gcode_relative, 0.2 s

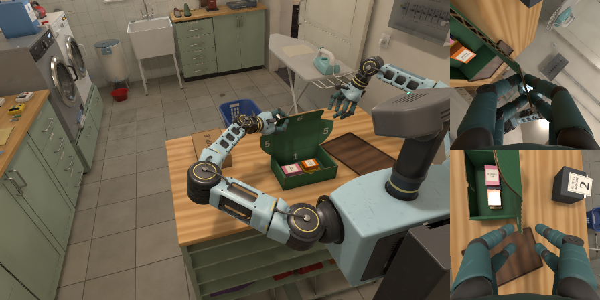R 586 -178 1120, 19 37 -91, 98 -8 18, 31, tips 19 -24 131, 19 23 131, -19 24 131, -19 -24 131. L 574 67 1136, 34 -88 -32, 69 0 72, 0, tips 19 4 129, 19 -11 131, -19 -2 127, -19 14 132. Base. Camera -305 473 1756, 78 -14 -62, -24 -97 -8

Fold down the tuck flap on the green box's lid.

T1 G91 G1 X0.4 Y0.2 Z-0.2 A0.0 B0.0 C0.0 S31.3
T2 G91 G1 X-1.9 Y-0.4 Z-11.8 A-0.2 B-15.9 C-0.1 S0.4
T2 M100 (index) 0.0 -0.4 0.2
T2 M100 (middle) 0.0 -1.1 0.6
T2 M100 (ring) 0.0 -0.9 -0.9
